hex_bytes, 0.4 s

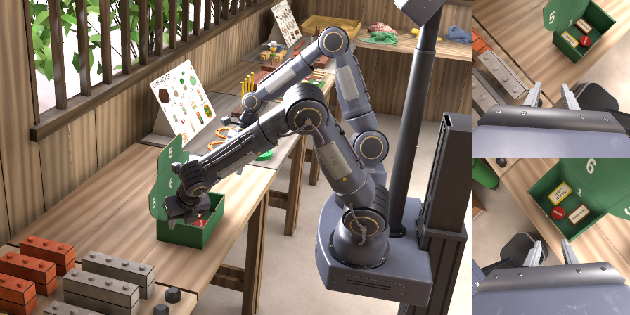R 39 837 1708, -24 92 -32, -63 10 77, 40. L -103 830 1352, -19 85 48, 91 -3 41, 40. Base. Camera 1030, 2 42 91, 100 -6 0

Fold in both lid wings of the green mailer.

749C405F395C92E42BA21AE379788758585EC26A28800800800
